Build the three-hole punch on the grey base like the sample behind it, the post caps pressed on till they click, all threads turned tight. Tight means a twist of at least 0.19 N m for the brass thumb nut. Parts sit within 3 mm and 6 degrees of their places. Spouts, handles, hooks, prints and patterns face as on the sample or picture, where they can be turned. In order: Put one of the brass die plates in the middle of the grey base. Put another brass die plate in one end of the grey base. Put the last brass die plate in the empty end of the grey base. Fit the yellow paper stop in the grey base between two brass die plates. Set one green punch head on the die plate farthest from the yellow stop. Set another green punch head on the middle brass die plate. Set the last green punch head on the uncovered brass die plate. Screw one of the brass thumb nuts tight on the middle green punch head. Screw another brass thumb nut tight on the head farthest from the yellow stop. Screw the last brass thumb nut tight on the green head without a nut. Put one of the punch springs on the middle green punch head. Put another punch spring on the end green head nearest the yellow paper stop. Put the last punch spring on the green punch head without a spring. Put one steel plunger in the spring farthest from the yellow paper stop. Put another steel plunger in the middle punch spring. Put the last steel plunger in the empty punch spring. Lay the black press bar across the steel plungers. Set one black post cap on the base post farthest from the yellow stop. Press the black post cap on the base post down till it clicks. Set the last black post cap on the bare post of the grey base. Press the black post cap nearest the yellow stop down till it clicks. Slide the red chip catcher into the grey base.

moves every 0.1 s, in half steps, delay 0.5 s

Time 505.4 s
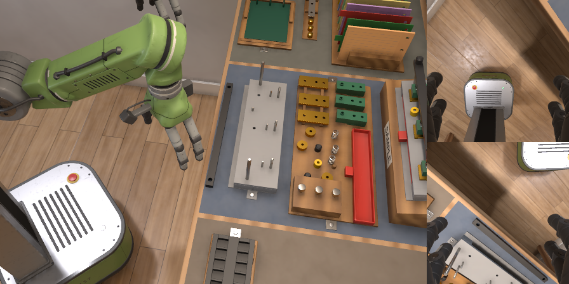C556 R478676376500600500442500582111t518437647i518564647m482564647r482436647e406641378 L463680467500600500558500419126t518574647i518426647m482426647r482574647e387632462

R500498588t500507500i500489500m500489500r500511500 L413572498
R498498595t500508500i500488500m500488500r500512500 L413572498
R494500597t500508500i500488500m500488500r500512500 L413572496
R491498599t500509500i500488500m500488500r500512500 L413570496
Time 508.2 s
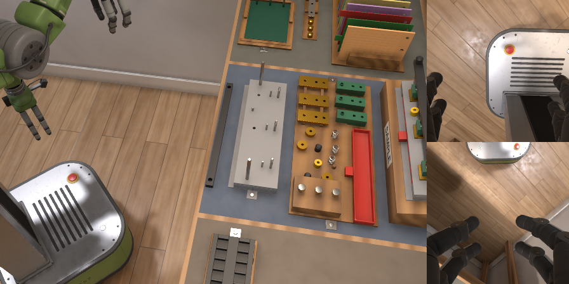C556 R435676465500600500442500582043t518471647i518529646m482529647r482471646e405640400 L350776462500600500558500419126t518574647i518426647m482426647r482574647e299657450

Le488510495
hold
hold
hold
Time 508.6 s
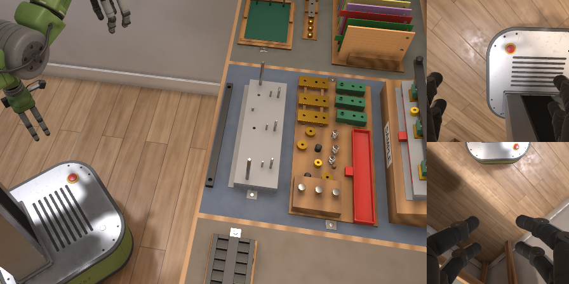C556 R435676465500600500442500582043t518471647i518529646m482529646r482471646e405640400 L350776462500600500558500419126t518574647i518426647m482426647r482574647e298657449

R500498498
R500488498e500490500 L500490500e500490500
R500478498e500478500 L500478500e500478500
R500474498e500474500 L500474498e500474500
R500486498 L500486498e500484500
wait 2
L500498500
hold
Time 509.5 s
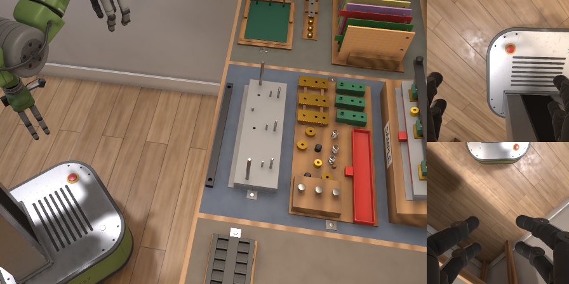C556 R436673465500600500442500582043t518471647i518529646m482529646r482471646e405636400 L350773462500600500558500419126t518574647i518426647m482426647r482574647e298654449

hold
B503501497
B510502489
B519504480
B527505471
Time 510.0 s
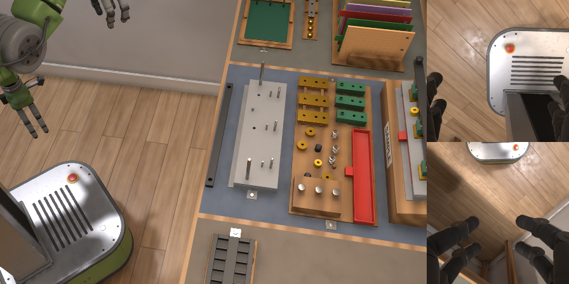C556 R436672465500600500442500582043t518471647i518529646m482529646r482471646e405636400 L350772462500600500558500419126t518574647i518426647m482426647r482574647e298653449

B535506462
B543507454
B550509447
B555509441
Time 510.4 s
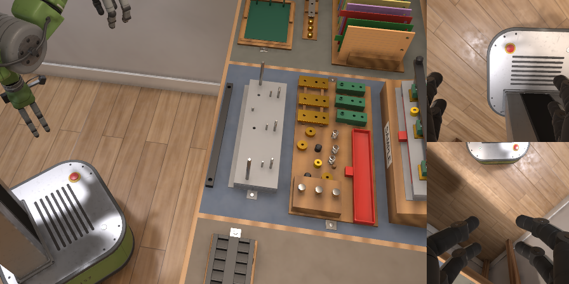C556 R439671465500600500445500583043t518471647i518529646m482529646r482471646e407636401 L353772464500600500556500417126t518574647i518426647m482426647r482574647e302653453

B559509436
B563509432
B565510430
B567510428
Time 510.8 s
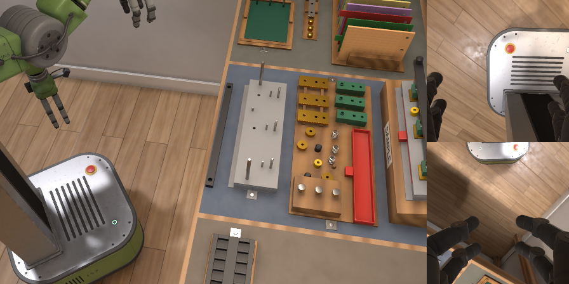C556 R458672466500600500455500590043t518471647i518529647m482529646r482471646e418636406 L373772476500600500545500411126t518574647i518426647m482426647r482574647e321653471

B567510428
B566510429
B563510431
B560509435
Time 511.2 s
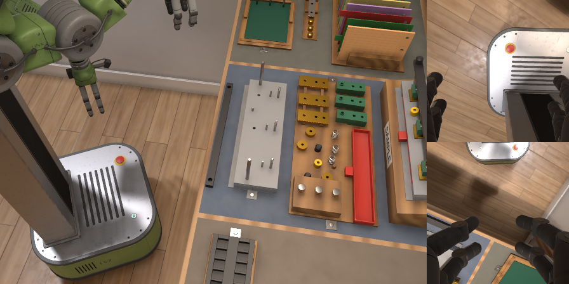C556 R487672461500600500473500596043t518471647i518529646m482529647r482471646e436636410 L405772487500600500527500404126t518574647i518426647m482426647r482574647e353653493

B556509440
B550508446
B544508452
B537506460
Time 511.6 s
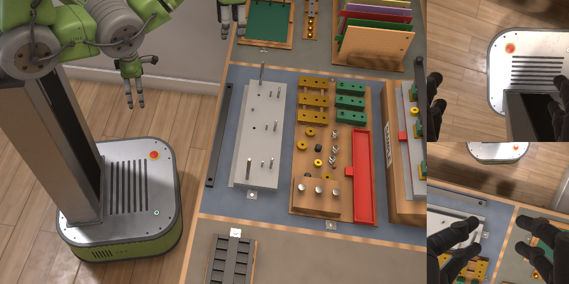C556 R516672451500600500494500600043t518471647i518529647m482529646r482471646e455636411 L441772493500600500506500400126t518574647i518426647m482426647r482574647e391653509

B529506469
B520504478
B512503487
hold
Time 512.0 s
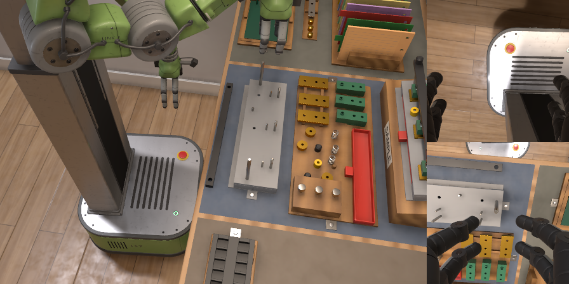C556 R537672438500600500510500600043t518471647i518529646m482529646r482471646e470636409 L470772492500600500490500400126t518574647i518426647m482426647r482574647e422653516

hold
hold
hold
hold
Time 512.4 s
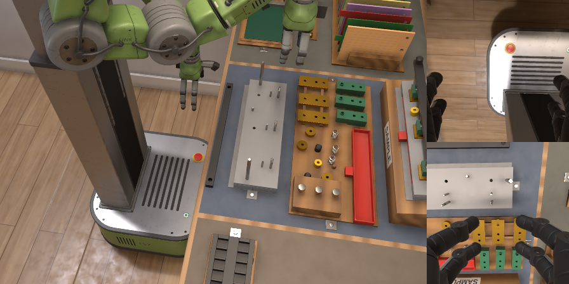C556 R546672432500600500517500599043t518471647i518529646m482529646r482471646e477636407 L482772490500600500483500401126t518574647i518426647m482426647r482574647e436653517

hold
hold
hold
hold
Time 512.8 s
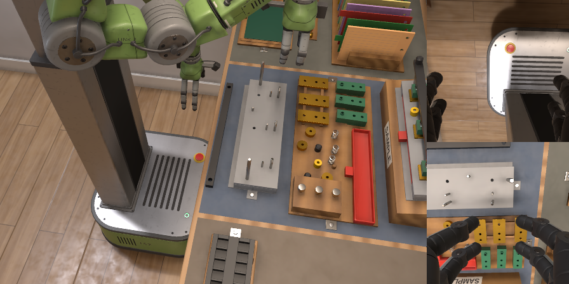C556 R545672432500600500517500599043t518471647i518529647m482529646r482471646e477636407 L482772490500600500483500401126t518574647i518426647m482426647r482574647e437653517

R506514505
R517532513e513514507
R528554522e519516510
R537568529
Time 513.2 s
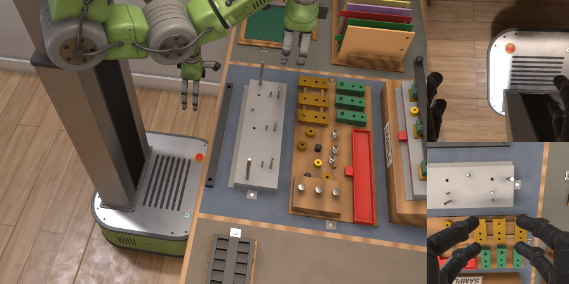C556 R545672432500600500517500599043t518471647i518529646m482529646r482471646e477636407 L482772490500600500483500401126t518574647i518426647m482426647r482574647e437653517

R545580534
R547586538
R545584536
R541574533
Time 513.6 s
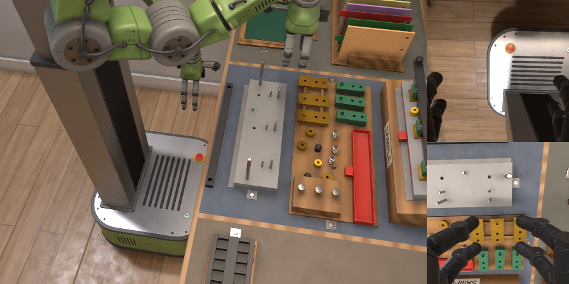C556 R548678434500600500517500599043t518471647i518529647m482529647r482471646e480638408 L482772490500600500483500401126t518574647i518426647m482426647r482574647e437653517

R530558525
R519540516
R509524507
R502512500
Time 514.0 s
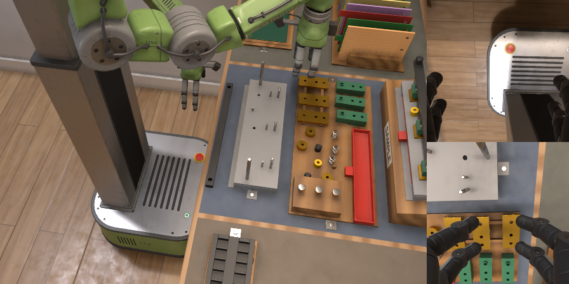C556 R558695441499600499517501599043t518471647i518529647m482529647r482471646e488645413 L482772490500600500483500401126t518574647i518426647m482426647r482574647e436654517

R498504498
hold
hold
R500510500
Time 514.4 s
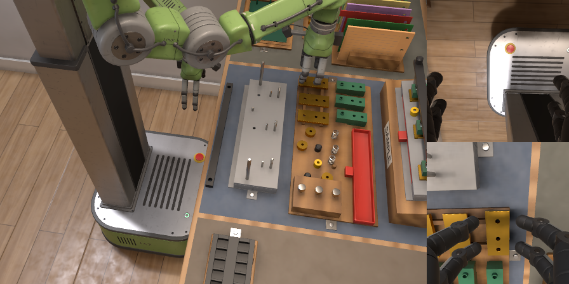C556 R563704446499600500517501599043t518471647i518529647m482529647r482471646e493647415 L482772490500600500483500401126t518574647i518426647m482426647r482574647e436654517

R502520500
R500522498
R498518498
R498516498500500498500
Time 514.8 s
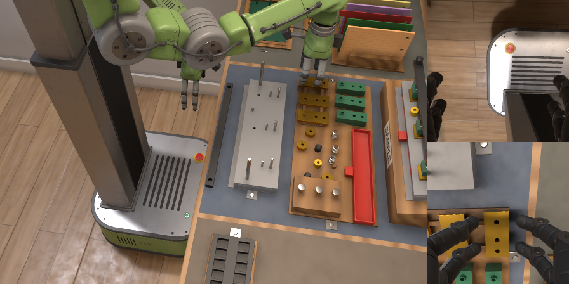C556 R563705445500600500517500599043t518471647i518529647m482529647r482471646e492648415 L482772490500600500483500401126t518574647i518426647m482426647r482574647e436654517

R498514498
R498508500
hold
hold
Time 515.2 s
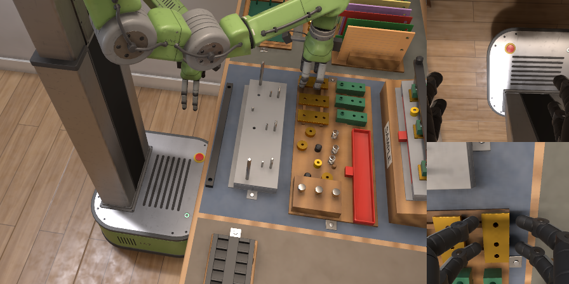C556 R563709446500600500517500599043t518471647i518529647m482529647r482471646e493649415 L482772490500600500483500401126t518574647i518426647m482426647r482574647e436654517

hold
Rt500505500i500495500m500495500r500505500
Rt500510500i500490500m500490500r500510500
Rt500508498i500489497m500489497r500511497
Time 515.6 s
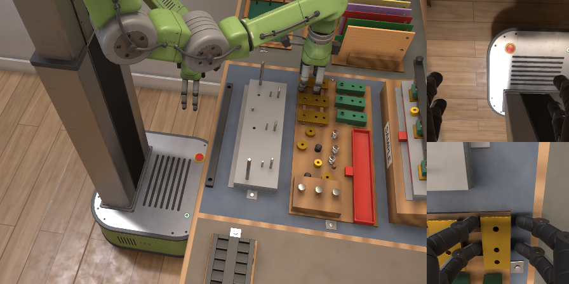C556 R563711446501600500517500599043t518471647i518529646m482529646r482471646e492650415 L482772490500600500483500401126t518574647i518426647m482426647r482574647e436654517

Rt500518493i500474490m500474490r500526490
Rt500527487i500461480m500462480r500539480
R500498498t500528487i500460479m500461479r500540479
R500490498
R498478498
R493462493
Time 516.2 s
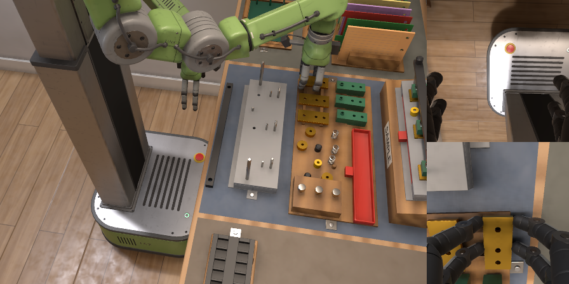C556 R563711446501600500517500599032t518476646i518524646m482524646r482476646e492650415 L482772490500600500483500401126t518574647i518426647m482426647r482574647e436654517

R484448483
R469442469
R451444450
R440454435
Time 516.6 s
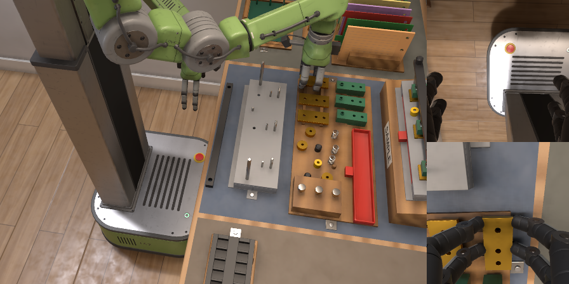C556 R563710446500600500517500599029t518478645i518523646m482523645r482477646e492649415 L482772490500600500483500401126t518574647i518426647m482426647r482574647e436654517

R433466428
R431476426
R431484424
R431490424
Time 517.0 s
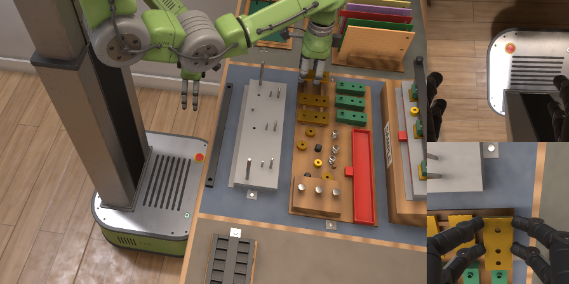C556 R559700441501600500517500599029t518478645i518523646m482523645r482477645e486648411 L482772490500600500483500401126t518574647i518426647m482426647r482574647e436654517

R431496424
R433500428
R438504433
R449508446
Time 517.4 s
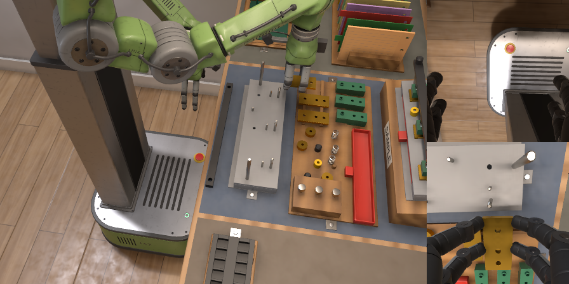C556 R546694426501600501517499599029t518478645i518523646m482523645r482477645e472649404 L482772490500600500483500401126t518574647i518426647m482426647r482574647e436654517

R465512463
R480514478
R493512491500500502500
R498508498
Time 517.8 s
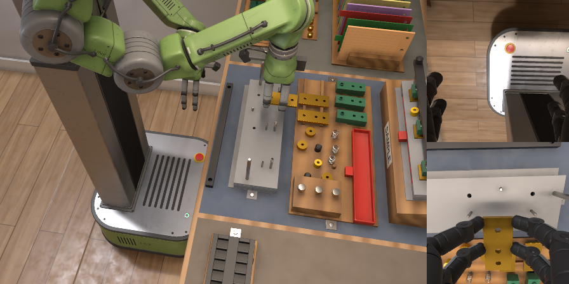C556 R533693411501600501517499599029t518478645i518523646m482523645r482477645e457649399 L482772490500600500483500401126t518574647i518426647m482426647r482574647e436654517

hold
hold
hold
R498500500
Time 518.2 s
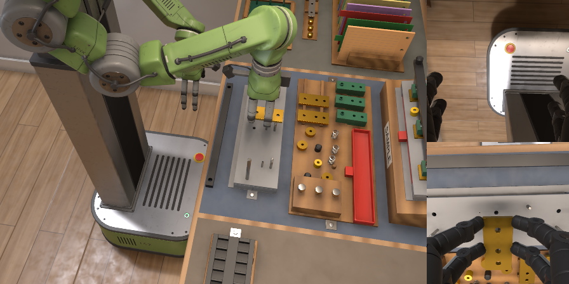C556 R526695404501600500517500599029t518478645i518523646m482523645r482477645e451650399 L482772490500600500483500401126t518574647i518426647m482426647r482574647e436654517

R498502500498498500500
R498504500
R498508500500498500500
R500510500
R500510500
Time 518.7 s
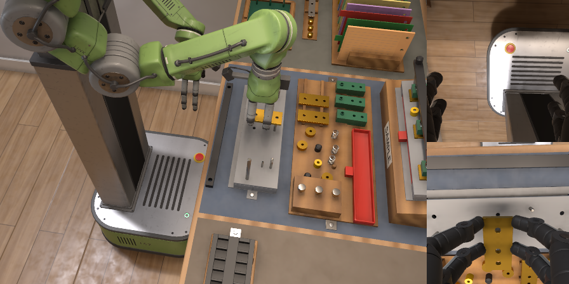C556 R526696404500600501517499599029t518478645i518523646m482523645r482477645e451650399 L482772490500600500483500401126t518574647i518426647m482426647r482574647e436654517

R500508500
R500510500
R500510500
R498510500e496498500
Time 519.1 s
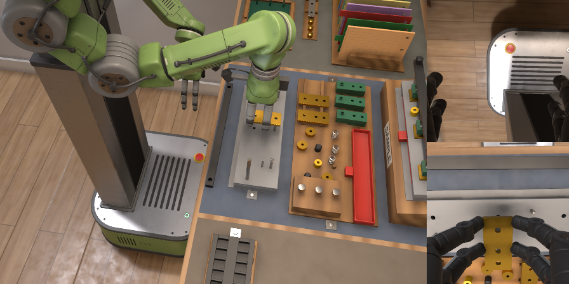C556 R526698404500600500516500599029t518478645i518523646m482523645r482477645e451650399 L482772490500600500483500401126t518574647i518426647m482426647r482574647e436654517

R498510500e496496500
R498510500
R500510500
R500510500
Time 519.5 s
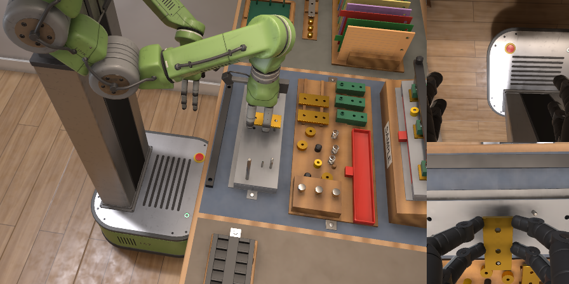C556 R526700404500600500516500599029t518478645i518523646m482523645r482477645e451651399 L482772490500600500483500401126t518574647i518426647m482426647r482574647e436654517

R498512498
R498510498
R498510500
R498510500
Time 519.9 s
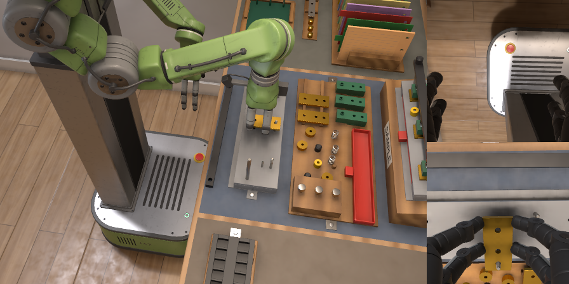C556 R526702404500600500516500599029t518478645i518523646m482522645r482477645e450651399 L482772490500600500483500401126t518574647i518426647m482426647r482574647e437653517

R498510500
R498510500
R498508500
hold
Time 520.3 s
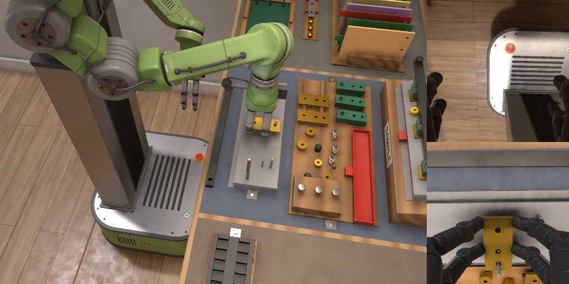C556 R526705404500600500516500599029t518478645i518523646m482522645r482477645e450652399 L482772490500600500483500401126t518574647i518426647m482426647r482574647e437653517

hold
hold
R498500500t500514495i500478492m500479492r500521492
Rt500501500i500499500m500499500r500501500
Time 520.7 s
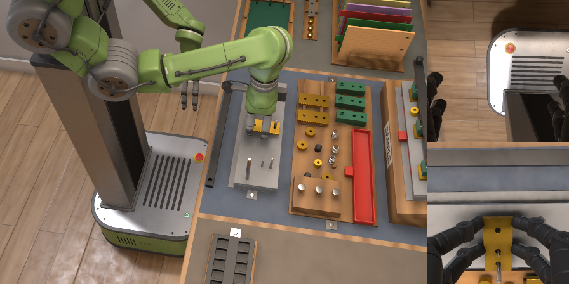C556 R526707404500600500516500599029t518478645i518523646m482522645r482477645e450653399 L482772490500600500483500401126t518574647i518426647m482426647r482574647e437653517

Rt500499500i500501500m500501500r500499500
Rt500499500i500501500m500501500r500499500
Rt500498500i500501500m500501500r500499500
Rt500498500i500502500m500502500r500498500
Rt500498500r500498500
hold
